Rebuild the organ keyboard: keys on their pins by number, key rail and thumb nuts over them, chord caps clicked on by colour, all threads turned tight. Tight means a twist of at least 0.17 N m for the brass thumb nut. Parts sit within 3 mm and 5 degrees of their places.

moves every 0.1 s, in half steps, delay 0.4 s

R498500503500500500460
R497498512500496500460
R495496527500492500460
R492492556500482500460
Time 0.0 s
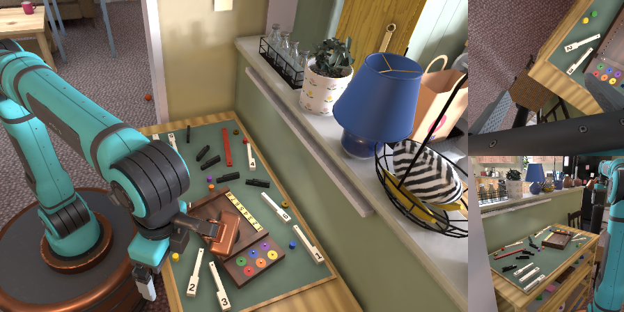C543 R476640322500600500531500595110

R487486590500470500467
R482482618500460500500
R480478636500454500500
R479478642500454500500
R480480645501452498500
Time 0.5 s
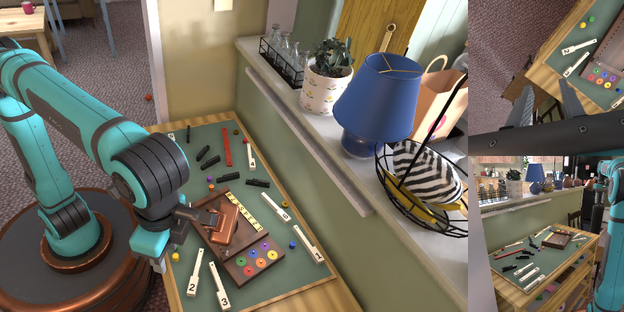C543 R475639329500600500523500597026

R480478645501452498500
R479478646501450498500
R479478646500452500500
R479478646502452501500
R479480642502452501500
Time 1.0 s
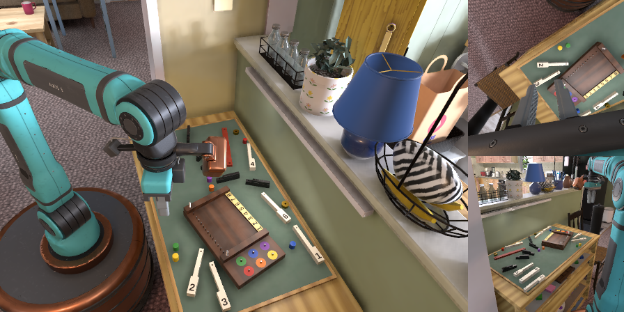C543 R471634358500600500489500599026

R479480635503454499500
R482482613503460499500
R487486586503472499500
R493492554502482501500
hold
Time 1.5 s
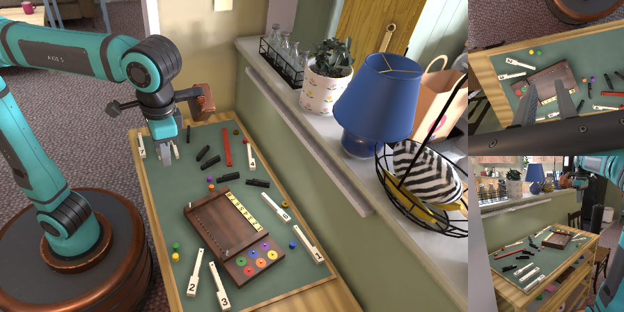C543 R467630388500600499455501589026

hold
hold
R497502501
hold
hold
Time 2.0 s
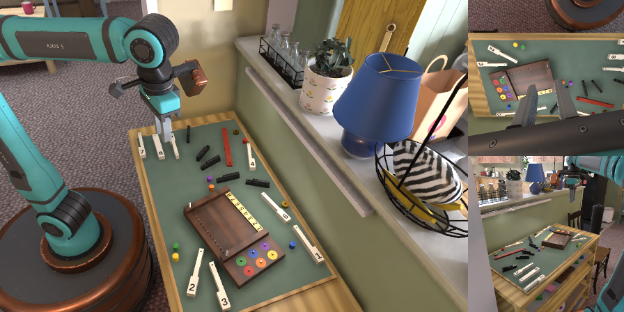C543 R465628399500600500443500582026

R496502502
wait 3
R507506500501506498500
R522514499501512498500
R545526495502524497500
R565536493503534495500
R582544489504542493500
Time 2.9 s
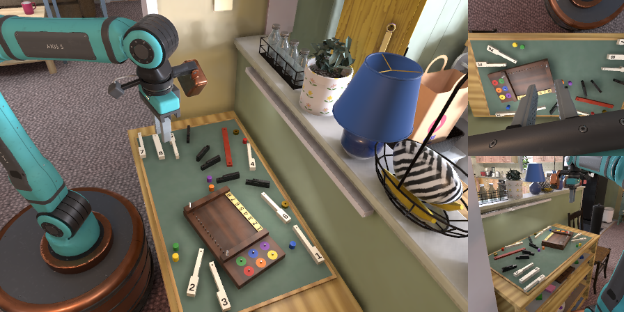C543 R465628399500600500443500582026

R589550489504546493504
R593556489504548493500
R595560490505550491500
R595562490505550491500
R594564487507550493500
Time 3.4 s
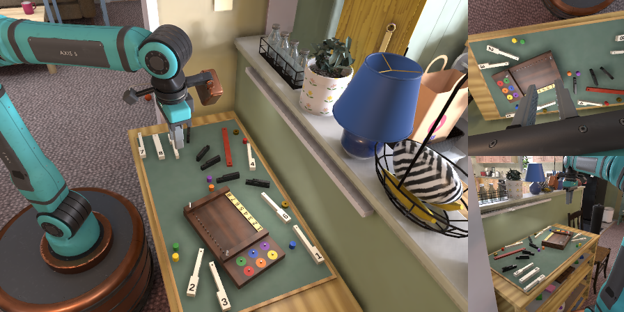C543 R476634398503600502462499592027

R594566487507548493500
R594566487509548494493
R594568487509548494500
R594570487509550494500
R594572487509550494500
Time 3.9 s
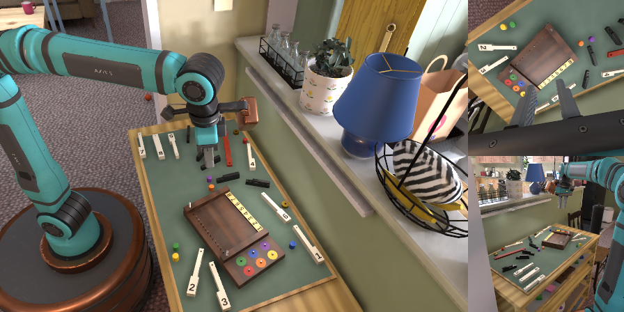C543 R497646396508600504497496600030

R593574489510548495500
R594576487510548495500
R594578487512548496500
R594580487512548496500
R593580489513548494500
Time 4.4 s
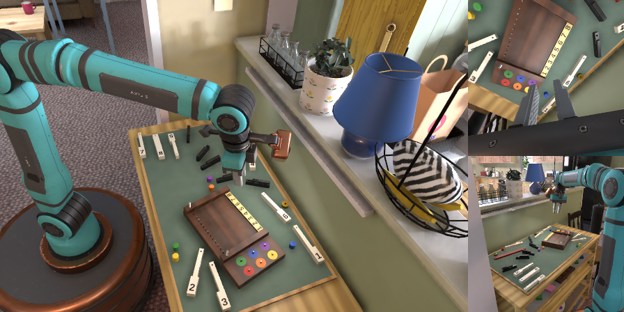C543 R517661393514599507532489594023

R594584487512548496500
R594584487512548496500
R594588487514548497500
R592590488515546495500
R582588489514542497500
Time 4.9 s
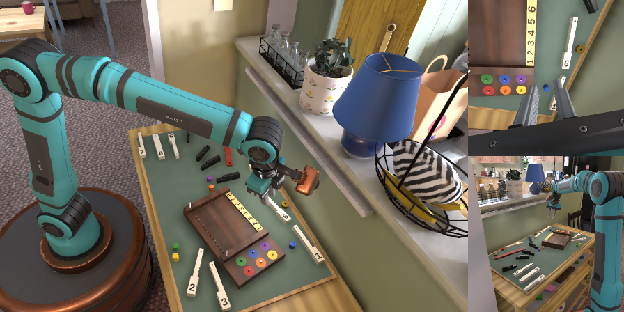C543 R537677391519598510562480576023

R569582491511534497500
R546564493508524498500
R525544497
R507522500501506498500
hold
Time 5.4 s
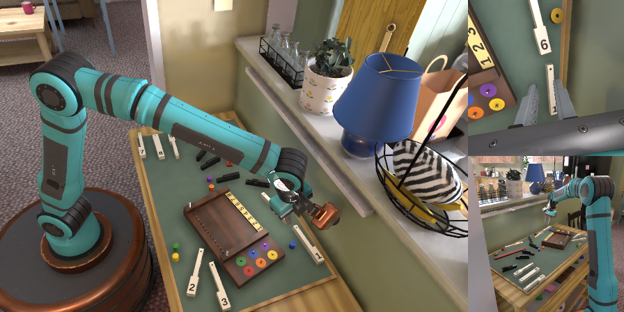C543 R557696388525596512583473549023

hold
hold
R498500499
hold
R499498497
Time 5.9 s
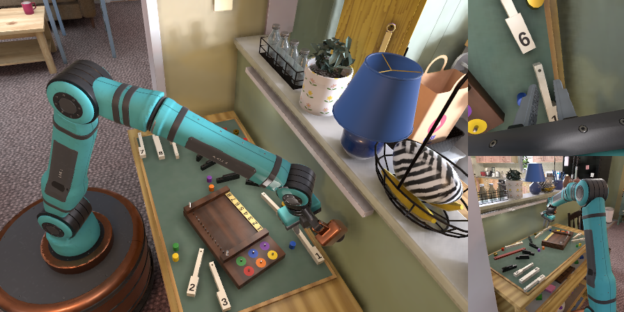C543 R561703388526596512586471541023

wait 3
R500508500
R499518502
R499530502
R499536502
R499534502
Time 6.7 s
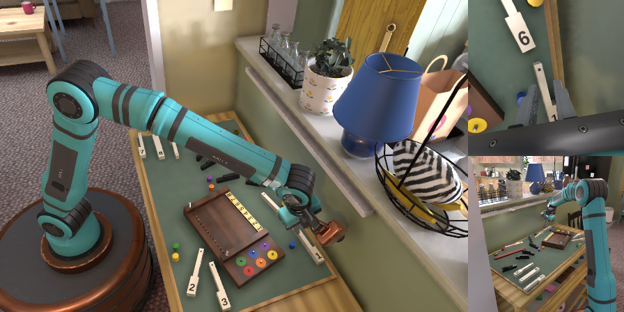C543 R561703388526596512586471541023

R499526502
R499514502
hold
R498502499
R498502499500502500495
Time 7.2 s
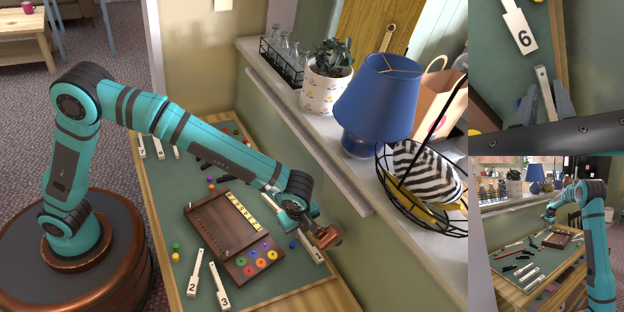C543 R562709388526596512586471541023

hold
R498500499500500500495
hold
R497500501501500498495
hold
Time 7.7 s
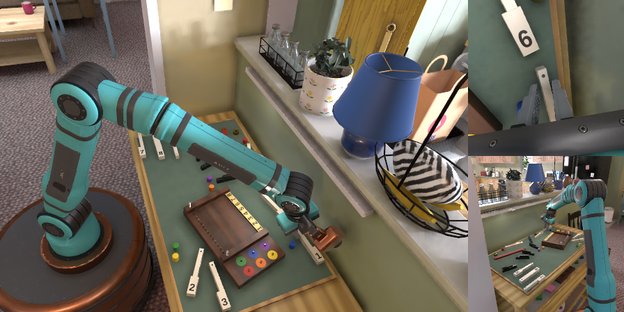C543 R562710388526596512587471541018

R499502502
hold
R500502500500500500496
hold
hold
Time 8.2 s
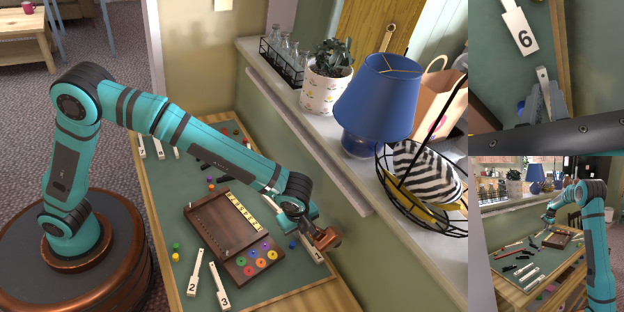C543 R562710388527596512587470540012

R498484499
R497466501
R491458506
R481462516
R457468539
R434470563
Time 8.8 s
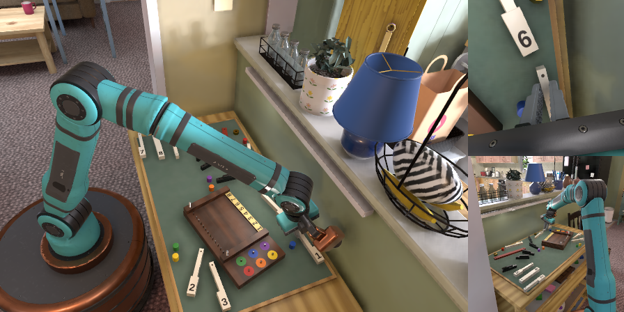C543 R562709388527596512587471540012

R411476584
R401484594
R396498598
R395506600
R396518598
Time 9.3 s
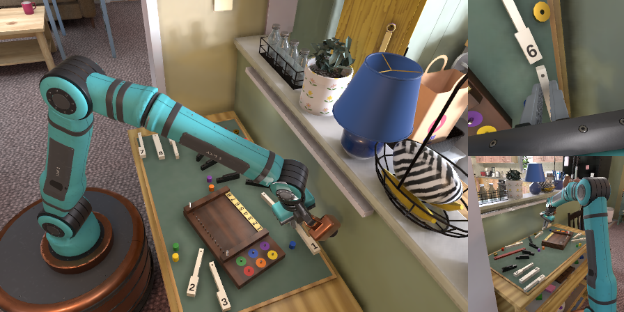C543 R554701395527595512587470540012

R402526592
R419532575
R442534553
R468532530
R484530514
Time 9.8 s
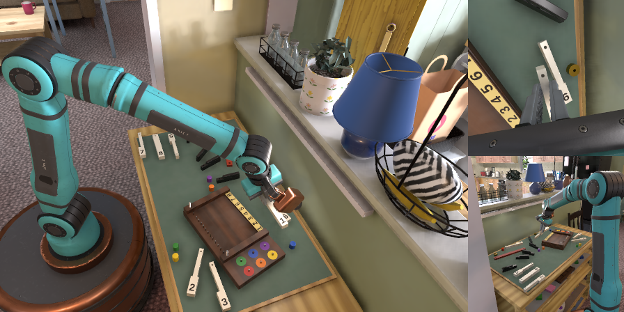C543 R533701415527595512587470540012

R495524504
R498518499
hold
R498504499500500500504
hold
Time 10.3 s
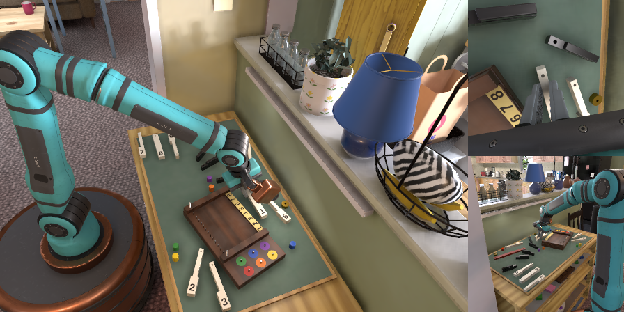C543 R523708424527596512587470540012

hold
hold
hold
R498502499500500500512
hold
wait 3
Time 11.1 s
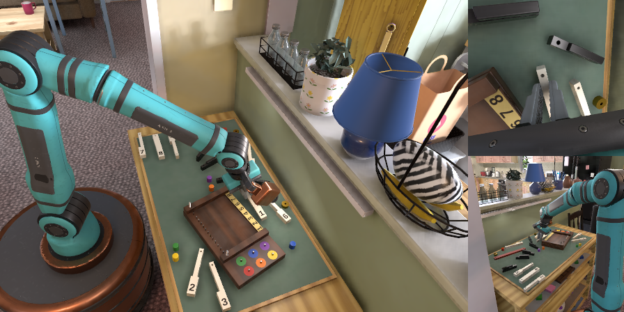C543 R523709424527596512587470540020

hold
R499490502
R499478502
R498472499498500503500
R499472495495500509500
R502474492490500520500
R506472487486500531500
R507478485484500537500
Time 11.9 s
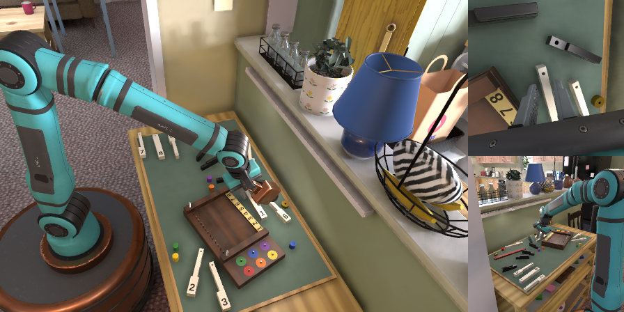C543 R523707424527596512587471540023

R505484484484500537500
R502500489489500526500
R500508496492500516500
hold
R498506499
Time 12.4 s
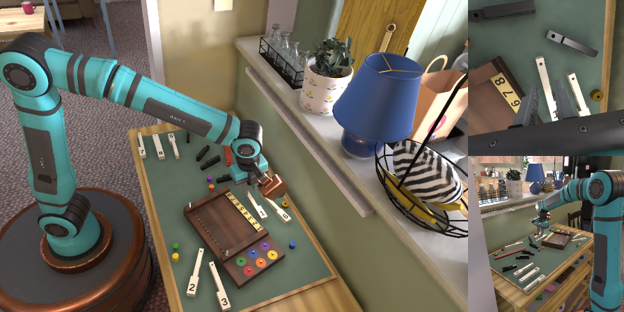C543 R524702421507600503590492542023

hold
hold
hold
R500508500
R499516502
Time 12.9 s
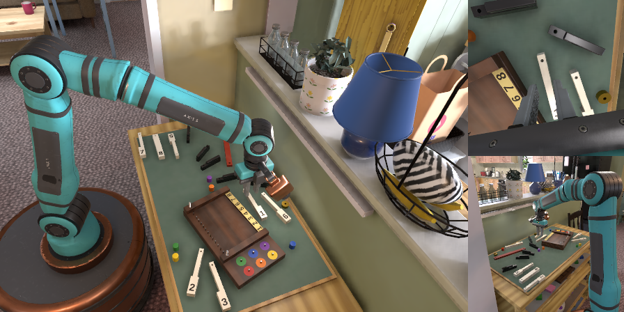C543 R525703421500600500591500542023

R499528502
R499534502
R500532500501502498500
R500526500
hold
R497506501500500500500
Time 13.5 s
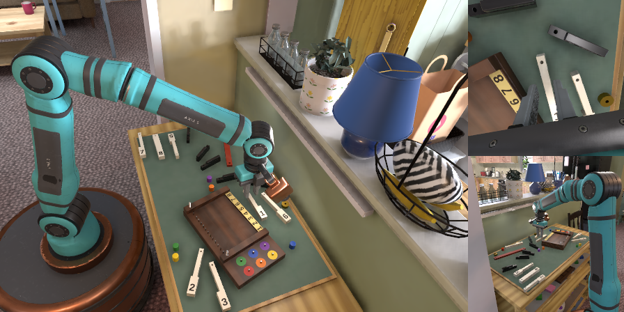C543 R525706421500600500591500542023

hold
R497500501500500500495
hold
R498500499500500500495
R498500499
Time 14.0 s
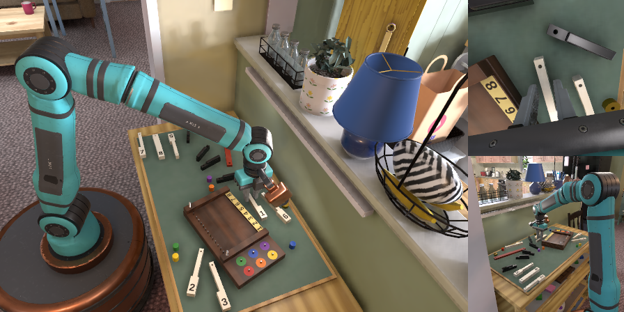C543 R525710421500600500591500542023

R498500499500500500496
hold
R498500499500500500497
hold
R498500499500500500497
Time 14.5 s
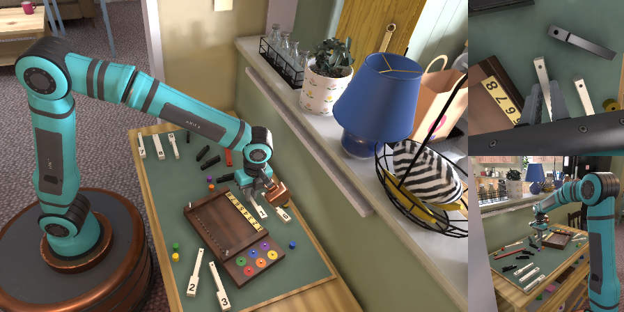C543 R525710421500600500591500542012

R498500499500500500497
R497500501500500500497
R497500501500500500497
R499500502500500500497
R500500500501500498497
R498490499501500498497
R498472499500500500497
R497462498500498500497
R498466496500496500497
R495474490500490500497
R493478481500480500497
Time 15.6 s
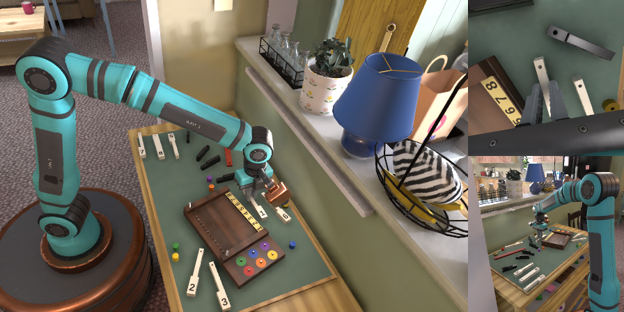C543 R525709421500600500591500542011

R488476469500468500497
R486476461500460500497
R483478455500454500497
R483480455500452500497
R481482454500450500497
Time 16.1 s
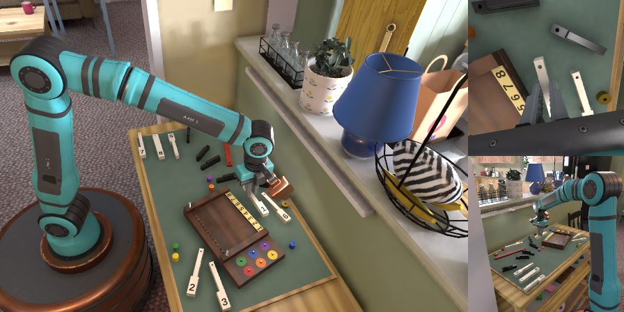C543 R524702419500600500588500548011

R481484454500450500497
R483486452498450499497
R483488452498450499497
R484490453498450499497
R481490454500450500497
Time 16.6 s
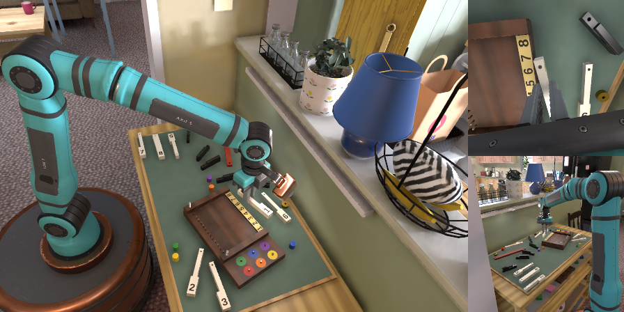C543 R522698410500600500567500574011

R483492455500450500497
R481492454500450500497
R483494455500450500497
R483494452500450500497
R484496453500450500497
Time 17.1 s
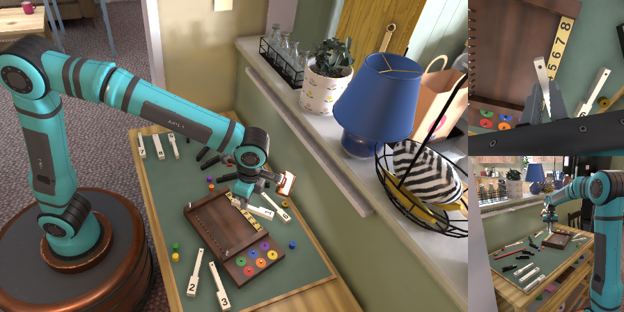C543 R518695400500600500535500594011

R484496453500450500497
R483498455499450502497
R481498454499450502497
R481500454500450500497
R481502454500450500497
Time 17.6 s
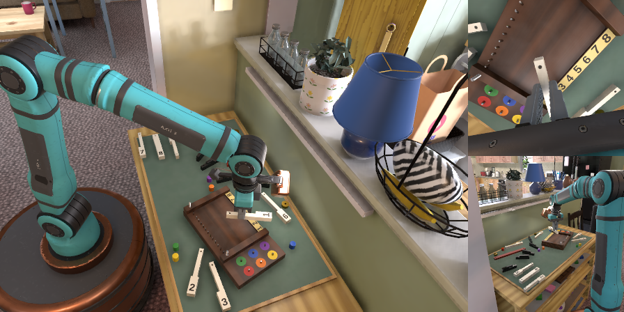C543 R515694390500600500499500600011

R483506455500452500497
R484510457498454499497
R487514464498462499497
R489518472500470500497
R493520481500480500497
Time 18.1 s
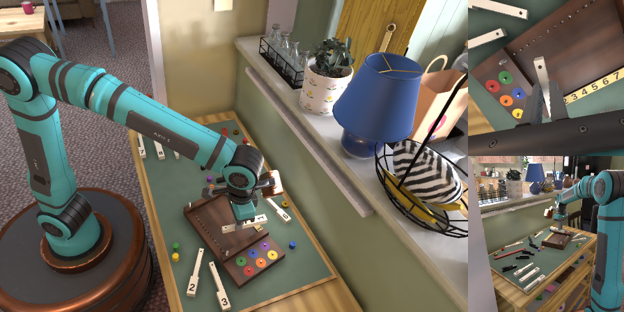C543 R512694380500600500463500593011

R496520491499490502497
R498514496500496500497
R497508501500500500497
R497504501500500500497
R497500501500500500497
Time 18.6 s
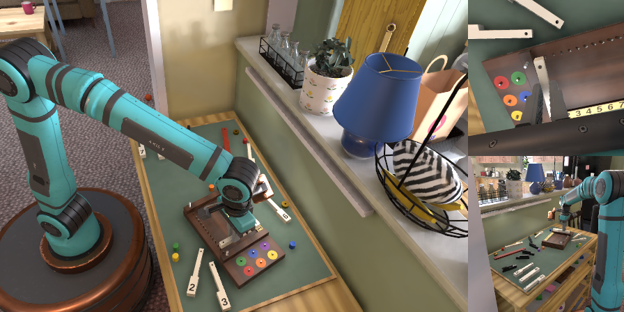C543 R510697374500600500442500581011

R499500502500500500497
R499500502500500500497
R499500502500500500497
R499500502500500500497
R499500502500500500497
R499500502500500500497
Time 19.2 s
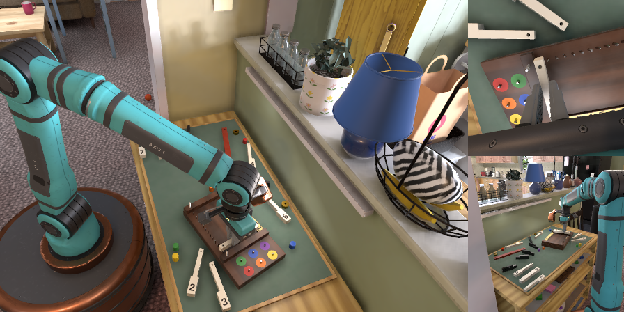C543 R510698374499600500441500581011

R499500502500500500497
R499500502500500500497
R497502501500500500497
R497502501500500500497
R497502501498500499497
R499508502499500497497
R499514502501500498497
R501516498500500500497
R502512497500500500497
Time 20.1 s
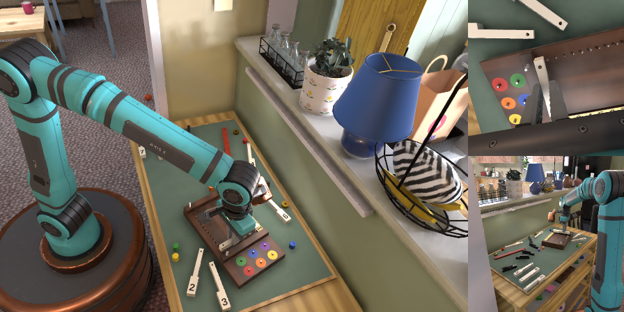C543 R510698374499600500441500581011

R502508497500500500497
R500508500500500500497
R499512502500500500497
R499516502500500500497
R497512501500500500497
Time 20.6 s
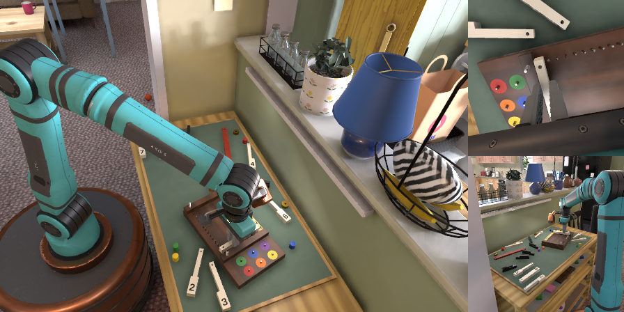C543 R510701373500600500441500581011

R498508499500500500497
R497502501500500500497
R497502501500500500497
R499500502500500500497
R499502502500500500510
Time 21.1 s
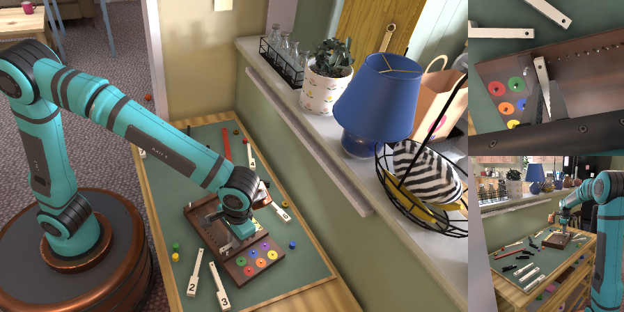C543 R510703373499600500441500581011

R499500502500500500506
hold
hold
hold
hold
R498482499
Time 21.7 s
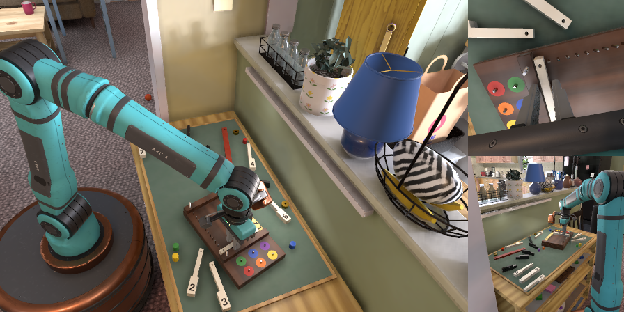C543 R510703373499600500441500581017

R498466499
R498460499500502500500
R496470500500506500500
R494480499500516500500
R488482497500526500500
R484484495499538497500
R483486494499544497500
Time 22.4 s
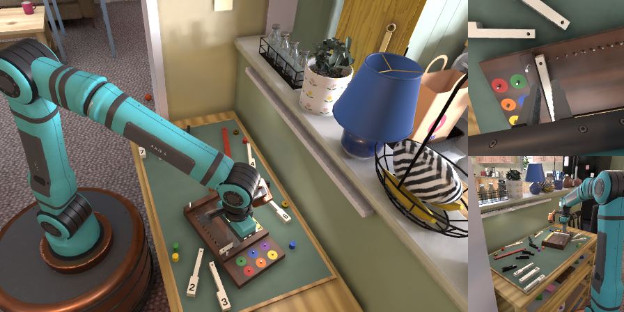C543 R510698373499600500442500581017

R481490493500550500500
R481492493500550500500
R481494493500550500500
R481494493500550500506
R481494493500550500500
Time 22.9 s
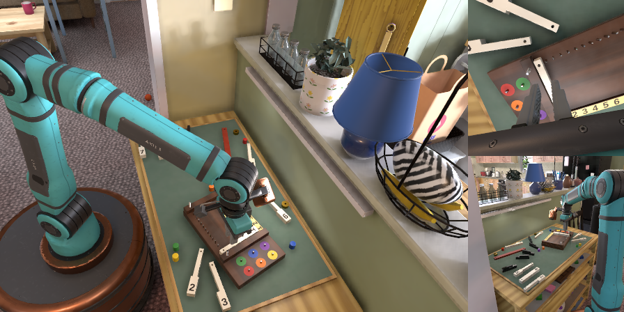C543 R508694372500600500461500592017

R482496491500550500500
R479496492500550500500
R479498492500550500500
R481498493500550500500
R481498493498550499500
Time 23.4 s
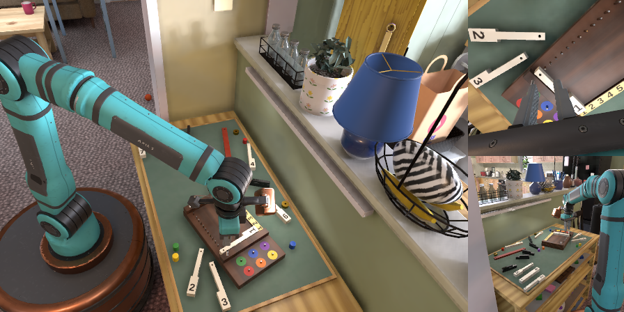C543 R504693371500600500498500600023

R481498493498550499500
R481500493500550500500
R481500493500550500500
R481502493500550500500
R481502493500550500500
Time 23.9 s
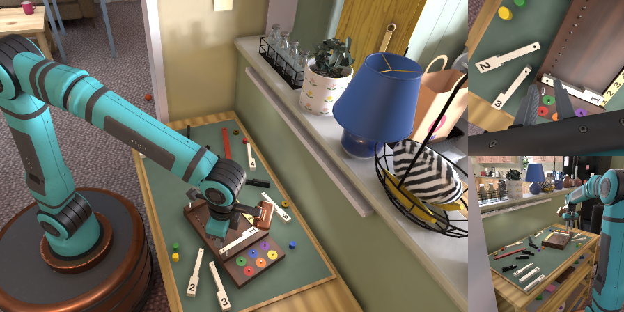C543 R501692369500600500534500594023

R481502493500548500500
R481504493500548500500
R481504493500548500500
R481506493500550500500
R481506493500550500500
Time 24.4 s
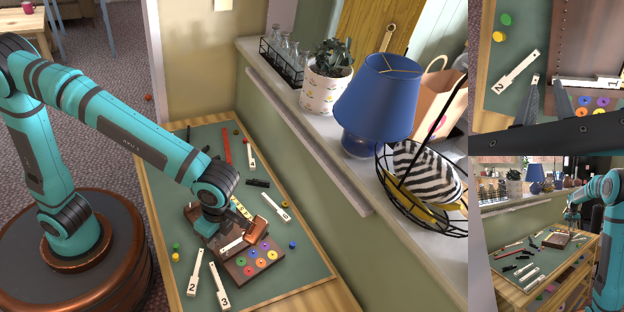C543 R497692367500600500565500576023

R479506492500550500500
R479506492500550500500
R481506493500550500500
R481508493499550502500
R481510493499550502500
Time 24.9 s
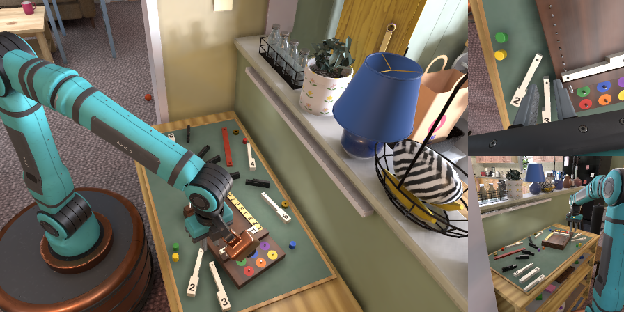C543 R493693365500600501588500548023

R481512493499550502500
R483516494498546499500
R484520495498542499500
R486530496500532500500
R490538496500522500500
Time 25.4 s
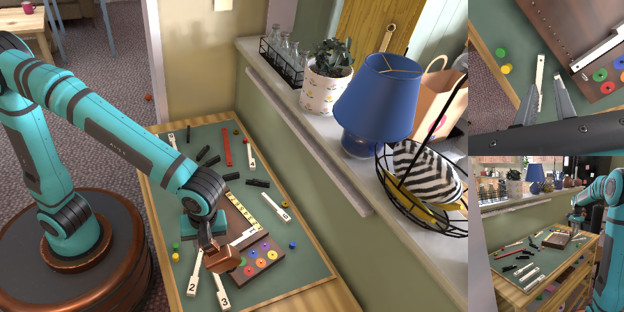C543 R489694363500600501599500513023

R494538499500512500500
R497530501
hold
R499508502
hold
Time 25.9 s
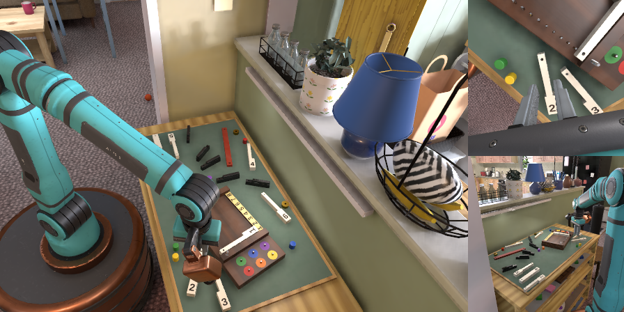C543 R487700362500600500599500487023

hold
R497512501
R497522501
R497534501
R499538502
R499534502
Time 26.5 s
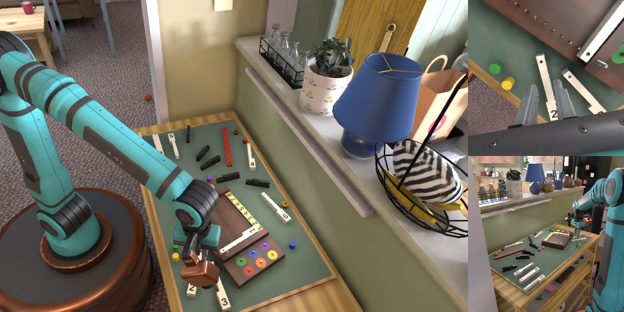C543 R487703362500600500599500486023

R499528502
R499518502
hold
hold
hold
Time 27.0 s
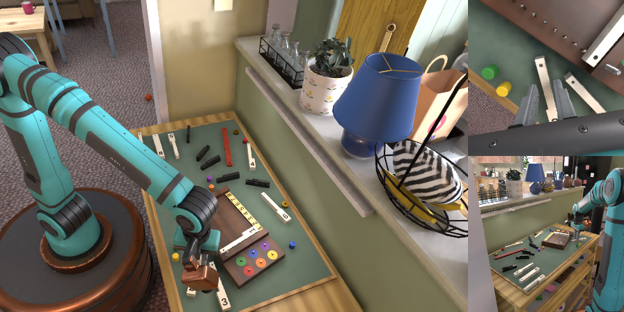C543 R486709362500600500599500486023

R497500501500502500495
hold
R498500499500500500495
hold
R500500500500500500495
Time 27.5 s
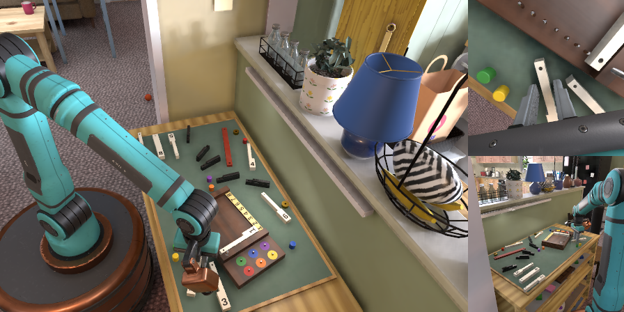C543 R486711362500600500599500485019

hold
R499502502500500500497
hold
R499502502500500500497
R499500502500500500497
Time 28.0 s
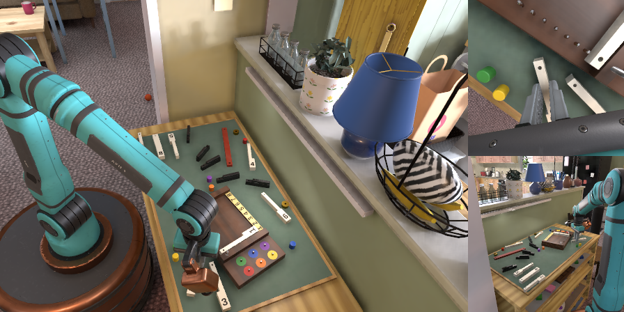C543 R486711362500600500599500485011

R499500502500500500497
R499500502500500500497
R499502502500500500497
R499502502500500500497
R497502501500500500497
R497502501500500500497
R497502501500500500497
R497502501500500500497
R497502501500500500497
R497502501500500500497
R499502502500500500497
R499502502500500500497
R499500502500500500497
R500484500500500500497
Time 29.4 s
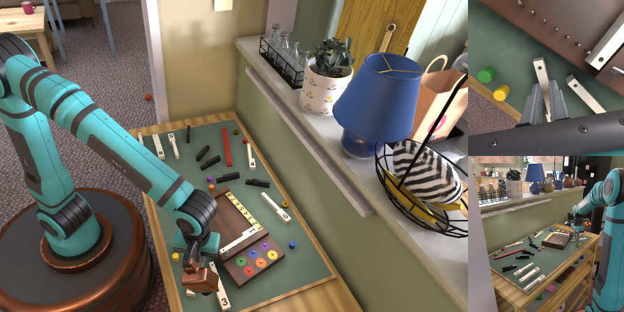C543 R486711362500600500599500485011

R500466500500500500497
R498456499500500500497
R497460501500498500497
R500462504500494500497
R503460507500484500497
R508464510500472500497
R510472511500462500497
